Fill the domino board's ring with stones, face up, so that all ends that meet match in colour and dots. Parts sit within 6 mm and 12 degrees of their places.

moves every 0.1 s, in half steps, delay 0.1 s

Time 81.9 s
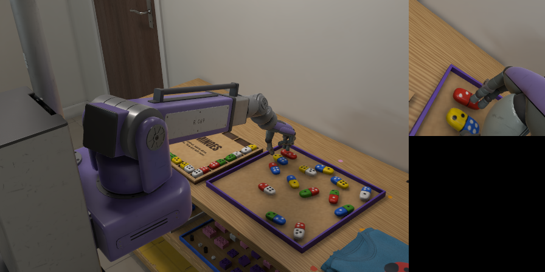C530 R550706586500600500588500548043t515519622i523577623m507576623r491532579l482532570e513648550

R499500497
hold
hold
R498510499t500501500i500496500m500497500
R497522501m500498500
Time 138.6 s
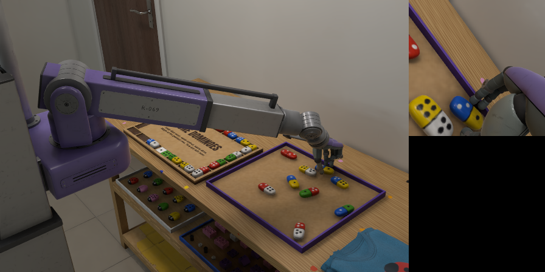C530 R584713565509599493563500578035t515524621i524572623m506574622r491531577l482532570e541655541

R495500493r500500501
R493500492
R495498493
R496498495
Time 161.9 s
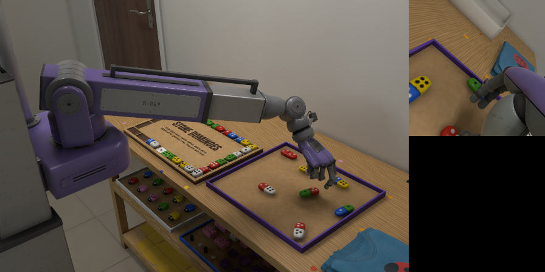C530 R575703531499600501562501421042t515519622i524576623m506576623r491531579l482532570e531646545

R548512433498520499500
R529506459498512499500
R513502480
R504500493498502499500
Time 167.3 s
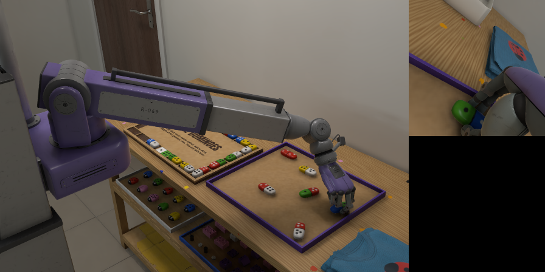C530 R585715517500600500545500411025t515526621i524566623m507566623r491531576l482532567e545657537

R497468505500498500500r500499496l501499496
R491446513500492500500i499493499r500499496l501499496
R477436533500482500500r500499496l500499496
R464440558500468500500r500499496
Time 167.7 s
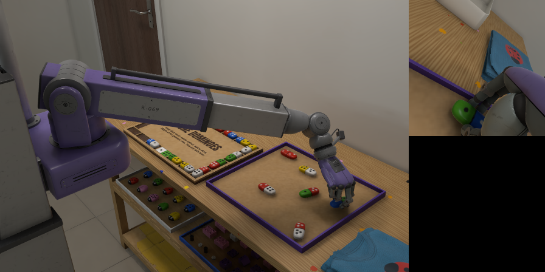C530 R584709518500600500547500412024t515527622i523566623m506565623r492529572l484530562e543652538

R448456583500454500500r500499496l500500498
R434478601500444500500r500500496l500501498
R426492615500436500500r500500496
R424498618500434500500
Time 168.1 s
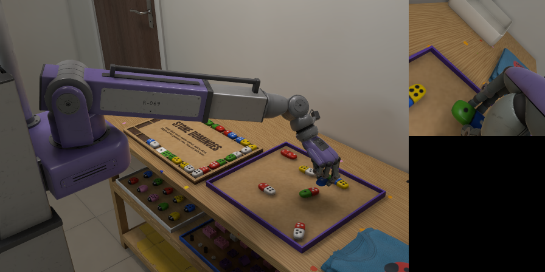C530 R574700534500600500571500430024t515527622i523566623m506565623r492528568l483530558e528644546

R422500619502434501500r500500497
R419500620502436501500
R420500618502436501500
R419500615502436501500
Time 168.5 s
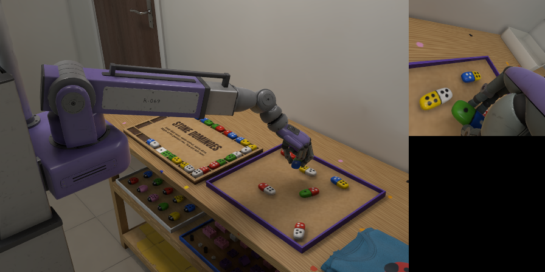C530 R558700559500600499595499470024t515526622i523566623m506565623r492529565l483531557e507643556

R417500614504438502500
R417500614504438502500
R415500615502436501500
R416500613502438501500
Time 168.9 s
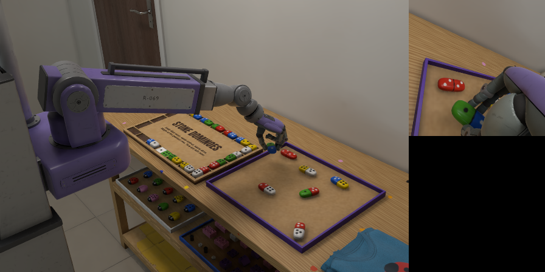C530 R541700584500600499599500515024t515526622i523566623m506565623r492529565l483531557e492642565

R414500613504440502500
R412500612504438502500
R409500612504436502500
R410500611503438504500
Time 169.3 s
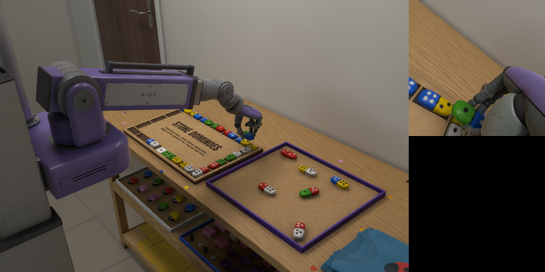C530 R523700607501600499583500556024t515526622i523566623m506565623r492529565l483531557e482642575

R411498609501438503500
R410498608502438501500
R406500606504438502500
R403502607503436504500
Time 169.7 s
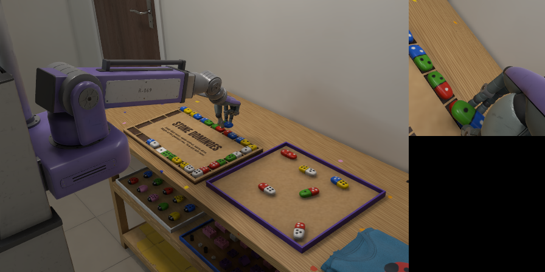C530 R506700627501600498555501583024t515526622i523566623m506565623r492529565l483531557e475642588

R403504607503436504500
R404506605501436503500
R403510604501436503500
R403512602503436504500
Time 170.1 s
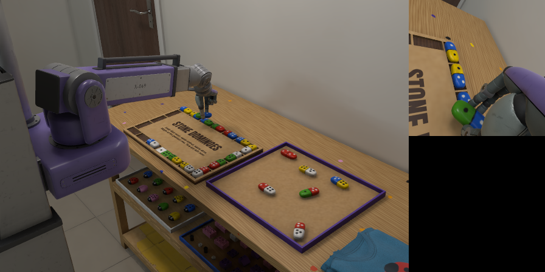C530 R486700650501600499513501599024t515526622i523566623m506565623r492529565l483531557e470643605

R403514600503436504500
R405516596501436503500
R416514584501442503500
R434510567501454503500
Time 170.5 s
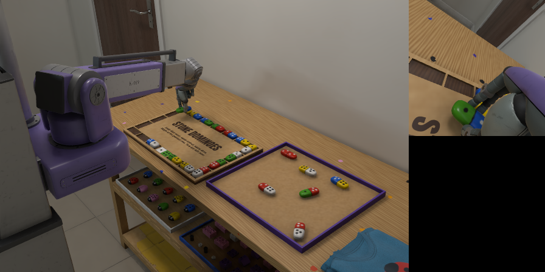C530 R463704673501600499462501592024t515526622i523566623m506565623r492529565l483531557e465647628

R456508544501468503500
R475504525501484503500
R490502510501494503500
R497498501502498501500
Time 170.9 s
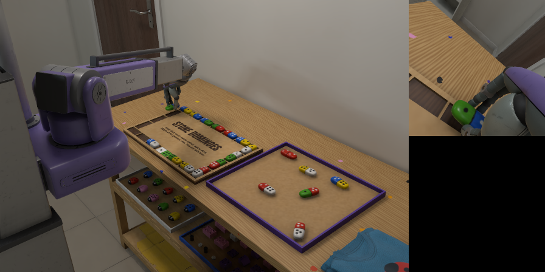C530 R453706684501600500440501580024t515526622i523566623m506565623r492529565l483531557e462649641

hold
R501498498
hold
hold
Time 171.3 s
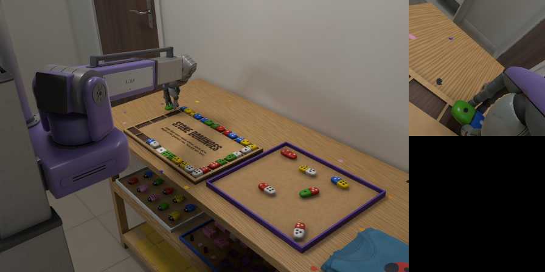C530 R452706684500600500440500580024t515526622i523566623m506565623r492529565l483531557e462649642

hold
hold
R500496496
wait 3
R503506499
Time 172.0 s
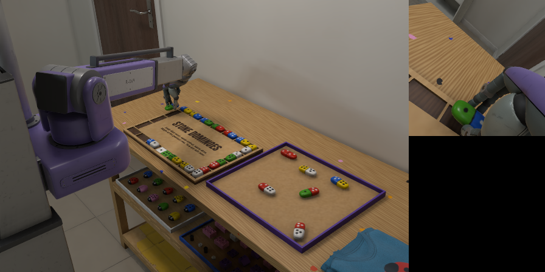C530 R453706684500600500440500580024t515526622i523566623m506565623r492529565l483531557e462649641

R504516500500498500500m500495498r500500498l501500500
R504522500
R503522499
R501516498
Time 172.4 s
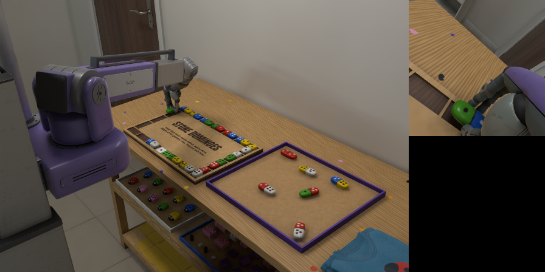C530 R453709684500600500439500579024t515527622i523566623m506565623r492528565l483531556e463652642

R501510498
hold
hold
hold
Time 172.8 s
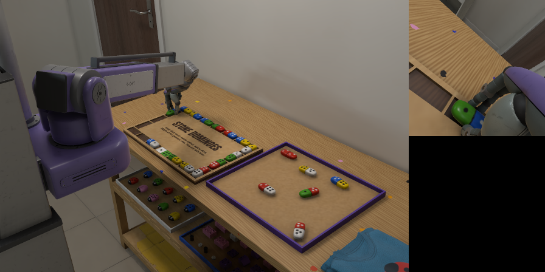C530 R454712684500600500439500579024t515527622i523566623m506565623r492528565l483531556e463654642

Rt500506498i500497499m500497499r500500499
R499498497t500501500i500501500m500500501r500500501
Rt500499500m500501500r499500500
R499496497r500500499
R499490497t500499500i500501500m500501499r500500499
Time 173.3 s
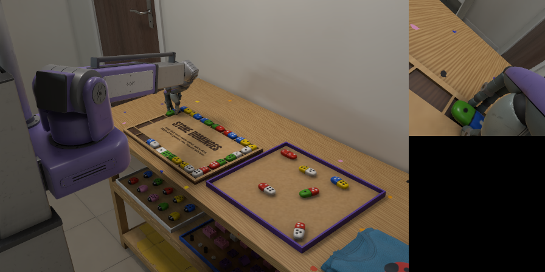C530 R453712684500600500439500579027t515525622i523567623m506566624r492528565l483531556e463654642

R499480497m500502500
R505462491t500495500i500506500m500506500r500500503l500500502
R512448482t500492500i500509500m500509500r500499505l499500509
R527448462500502500500t500490500i500511500m500511500r499502509l499500507
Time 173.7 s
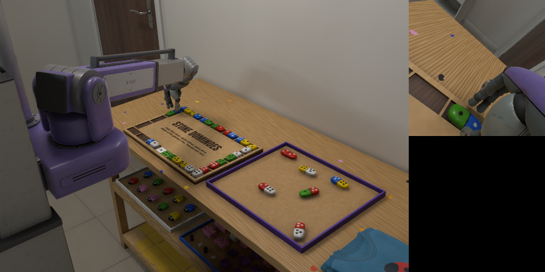C530 R454708684500600500439500579030t515524622i523569623m506569623r492528566l483531557e463651642

R542458443500504500500t500490500i500510500m500511500l499501509
R559476421500506500500t500494500r500501504l500501505
R572490405500506500500r500501503l500501503
R579498397500506500500r500501503l500501502
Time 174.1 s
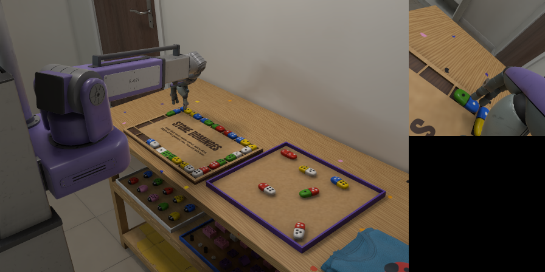C530 R464700670500600500442500581055t515512622i523582623m506582623r492530575l482531567e469644631

R582498394498506499500l500501502
R582498392498506499500l500501503
R582500390498508499500l500500503
R582500390498508499500l500500501
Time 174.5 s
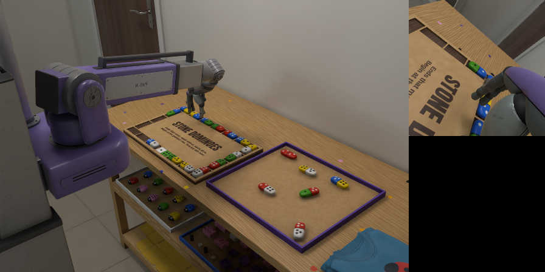C530 R481699648500600501445499584056t515512622i523582623m506583623r491531578l482532569e482643611

R585500389497506501500l500500501
R584500391497506501500
R582500390498506499500
R582500392498506499500
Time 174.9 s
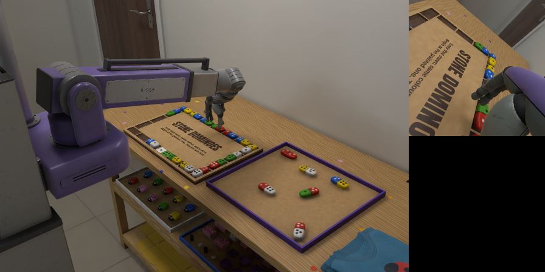C530 R498699626499600501450499587056t515512622i523582623m506583623r491531578l482532570e495643591

R584500391498508499500
R583500393498508499500
R582500392498506499500
R584500391498506499500
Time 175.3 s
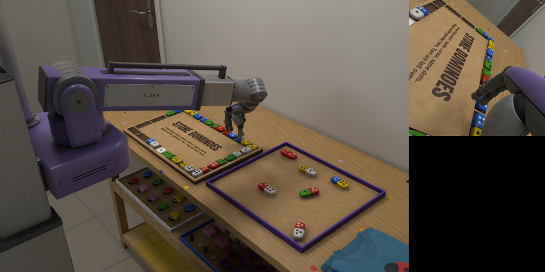C530 R515699604500600501454499589056t515512622i523582623m506583623r491531578l482532570e508643572

R584500391498506499500
R583502393498506499500
R584504391498508499500
R584506391498508499500
